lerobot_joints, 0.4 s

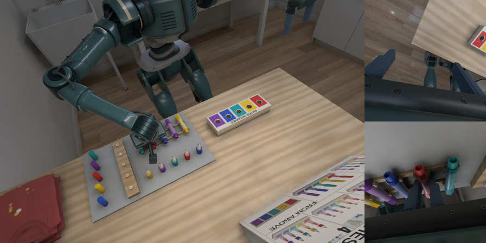R joints 72 68 -91 94 -79 97 -142, 344 -372 28, -48 12 -87, -22 -97 -1, 16. L joints 104 54 -88 98 -80 102 -135, 462 278 244, 0 0 -100, 0 -100 0, 110. Torso joints 362. Base. Camera 829 -492 640, -57 32 -75, 62 77 -14
{"right_j1.pos": 72.4, "right_j2.pos": 67.9, "right_j3.pos": -90.7, "right_j4.pos": 93.7, "right_j5.pos": -79.0, "right_j6.pos": 96.5, "right_j7.pos": -141.9, "right_grip.pos": 14, "left_j1.pos": 103.7, "left_j2.pos": 54.5, "left_j3.pos": -87.5, "left_j4.pos": 97.9, "left_j5.pos": -80.1, "left_j6.pos": 102.3, "left_j7.pos": -135.3, "left_grip.pos": 100, "t1.pos": 362.1, "forward.pos": 0.0, "left.pos": 0.0, "turn_left.pos": 0.0}

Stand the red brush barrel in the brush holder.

{"right_j1.pos": 78.9, "right_j2.pos": 69.4, "right_j3.pos": -87.9, "right_j4.pos": 102.5, "right_j5.pos": -78.4, "right_j6.pos": 99.1, "right_j7.pos": -132.8, "right_grip.pos": 8, "left_j1.pos": 103.4, "left_j2.pos": 54.6, "left_j3.pos": -87.6, "left_j4.pos": 98.0, "left_j5.pos": -80.3, "left_j6.pos": 102.0, "left_j7.pos": -135.3, "left_grip.pos": 100, "t1.pos": 364.9, "forward.pos": -0.2, "left.pos": 0.1, "turn_left.pos": 0.0}
